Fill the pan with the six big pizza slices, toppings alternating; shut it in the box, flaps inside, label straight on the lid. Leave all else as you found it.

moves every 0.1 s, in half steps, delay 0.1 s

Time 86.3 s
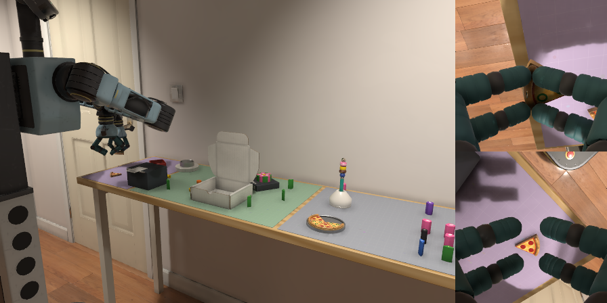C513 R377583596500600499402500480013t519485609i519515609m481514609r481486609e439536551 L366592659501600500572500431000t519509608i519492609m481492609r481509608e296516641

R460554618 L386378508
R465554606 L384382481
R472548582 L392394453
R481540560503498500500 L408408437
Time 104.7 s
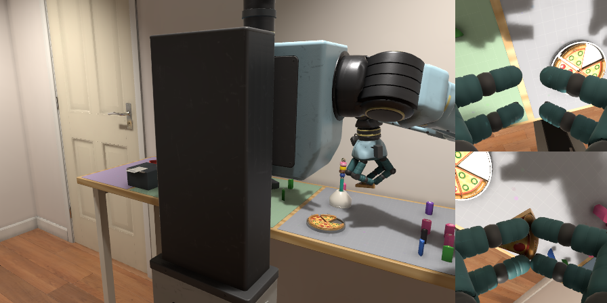C513 R596579479511599501598489514001t519491608i519508609m481507609r481491608e628528410 L558575513517599502573489433012t519514608i519485609m481486609r481515610e477516528

R434602547503500500500 L430412563467370488500
R451580536 L430414563466370489500
R472550520 L431416561462370490500e407472489
R486524509 L433416560459372490500
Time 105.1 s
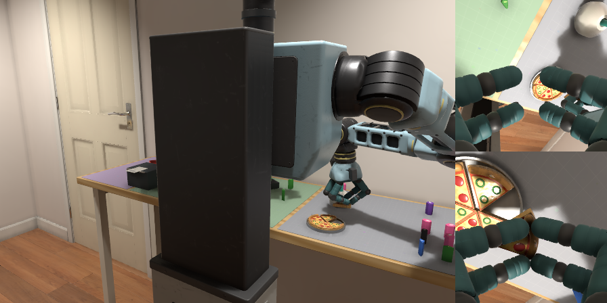C513 R585595487512599501598488513001t519491608i519508609m481507609r481491608e620537421 L547561523524597499597476503012t519514608i519485609m481486609r481515610e460513528

L434418558455372492500
L435420557453376493500
L440424556455382495500
L447430548459394496500
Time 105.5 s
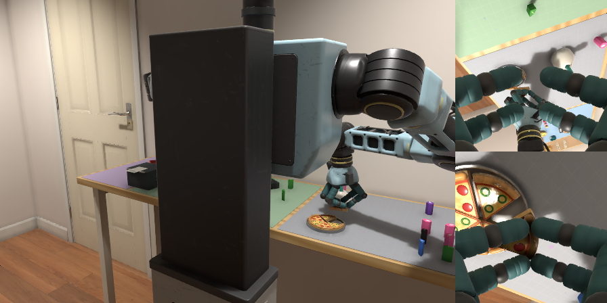C513 R584597487512599501598488513001t519491608i519508609m481507609r481491608e619538422 L537548533532595495568481571012t519514608i519485609m481486609r481515610e446509526

L456442539463412497500
L468456527472434497500
L480472517482460499500
L490486507492480500500
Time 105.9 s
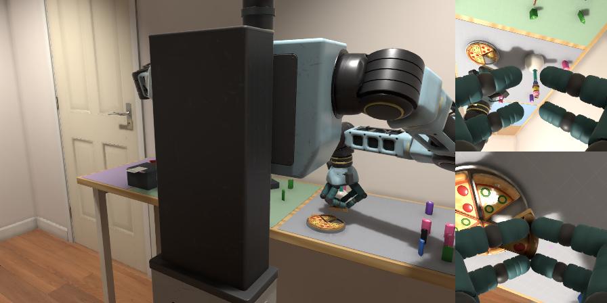C513 R584597488512599502598488513001t519491608i519508609m481507609r481491608e619538422 L530538540537593492526498597012t519514608i519485609m481486609r481515610e439506523

hold
hold
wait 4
L503500494
Rt500502500m500497498
